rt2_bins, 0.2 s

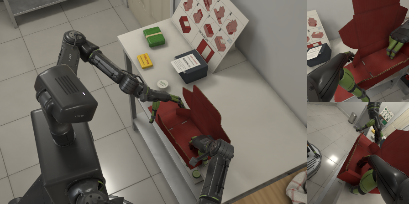R 479 -12 866, 0 2 -100, -14 99 1, 70, tips 15 5 124, 22 92 126, 7 88 125, -10 40 66, -21 39 59. L 423 194 893, 13 -43 -90, -99 -10 -9, 96, tips 15 25 115, 21 -122 114, 4 -117 119, -13 -118 115, -28 -111 97. Base. Camera 89 -696 2244, 18 58 -80, 95 -32 -2

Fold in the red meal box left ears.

0 128 128 128 128 128 128 52 128 128 128 128 128 128 128 128 128 128 128 128 128 128 128 127 129 127 128 126 131 0 128 125 129 128 127 127 128 134 131 128 135 131 128 136 133 128 128 128
